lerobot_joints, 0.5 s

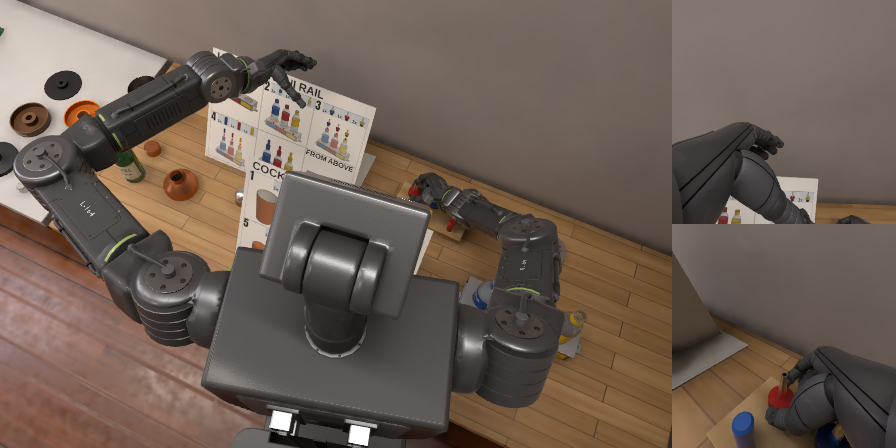R joints 53 20 -113 43 56 9 78, 580 -109 36, 0 57 -82, 100 0 0, 12, tips 14 25 104, 13 63 105, 5 37 58, -8 34 52, -18 33 47. L joints 72 61 -79 102 88 -28 55, 578 152 410, 1 -77 -64, -100 -1 0, 81, tips 13 10 103, 18 -89 104, 3 -90 105, -11 -90 102, -23 -88 86. Torso joints 921. Base. Camera -91 -25 1243, 41 7 -91, 17 -99 0
{"right_j1.pos": 53.3, "right_j2.pos": 20.4, "right_j3.pos": -112.9, "right_j4.pos": 42.9, "right_j5.pos": 55.6, "right_j6.pos": 9.1, "right_j7.pos": 77.7, "right_grip.pos": 15, "right_thumb_x.pos": 13.6, "right_thumb_y.pos": 25.2, "right_thumb_z.pos": 104.4, "right_index_x.pos": 12.8, "right_index_y.pos": 63.4, "right_index_z.pos": 105.4, "right_middle_x.pos": 5.2, "right_middle_y.pos": 36.8, "right_middle_z.pos": 58.0, "right_ring_x.pos": -8.1, "right_ring_y.pos": 33.7, "right_ring_z.pos": 51.9, "right_little_x.pos": -17.8, "right_little_y.pos": 32.8, "right_little_z.pos": 46.8, "left_j1.pos": 72.1, "left_j2.pos": 60.5, "left_j3.pos": -79.0, "left_j4.pos": 102.4, "left_j5.pos": 87.6, "left_j6.pos": -28.0, "left_j7.pos": 54.8, "left_grip.pos": 100, "left_thumb_x.pos": 12.9, "left_thumb_y.pos": 10.3, "left_thumb_z.pos": 103.3, "left_index_x.pos": 17.9, "left_index_y.pos": -89.4, "left_index_z.pos": 104.1, "left_middle_x.pos": 3.5, "left_middle_y.pos": -89.8, "left_middle_z.pos": 105.5, "left_ring_x.pos": -10.9, "left_ring_y.pos": -90.2, "left_ring_z.pos": 102.4, "left_little_x.pos": -23.5, "left_little_y.pos": -88.0, "left_little_z.pos": 85.6, "t1.pos": 921.4, "forward.pos": 0.0, "left.pos": 0.0, "turn_left.pos": 0.0}

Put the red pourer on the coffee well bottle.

{"right_j1.pos": 53.1, "right_j2.pos": 24.5, "right_j3.pos": -106.3, "right_j4.pos": 50.1, "right_j5.pos": 55.3, "right_j6.pos": 4.2, "right_j7.pos": 72.4, "right_grip.pos": 0, "right_thumb_x.pos": 13.6, "right_thumb_y.pos": 31.1, "right_thumb_z.pos": 102.3, "right_index_x.pos": 12.9, "right_index_y.pos": 59.3, "right_index_z.pos": 104.4, "right_middle_x.pos": 5.2, "right_middle_y.pos": 36.7, "right_middle_z.pos": 56.2, "right_ring_x.pos": -8.2, "right_ring_y.pos": 34.7, "right_ring_z.pos": 50.2, "right_little_x.pos": -18.0, "right_little_y.pos": 33.6, "right_little_z.pos": 45.0, "left_j1.pos": 72.1, "left_j2.pos": 60.5, "left_j3.pos": -79.0, "left_j4.pos": 102.4, "left_j5.pos": 87.5, "left_j6.pos": -28.0, "left_j7.pos": 54.9, "left_grip.pos": 100, "left_thumb_x.pos": 13.0, "left_thumb_y.pos": 9.8, "left_thumb_z.pos": 103.3, "left_index_x.pos": 17.8, "left_index_y.pos": -89.4, "left_index_z.pos": 104.1, "left_middle_x.pos": 3.5, "left_middle_y.pos": -89.9, "left_middle_z.pos": 105.5, "left_ring_x.pos": -10.9, "left_ring_y.pos": -90.2, "left_ring_z.pos": 102.4, "left_little_x.pos": -24.0, "left_little_y.pos": -87.7, "left_little_z.pos": 86.0, "t1.pos": 921.4, "forward.pos": 0.0, "left.pos": 0.0, "turn_left.pos": 0.0}
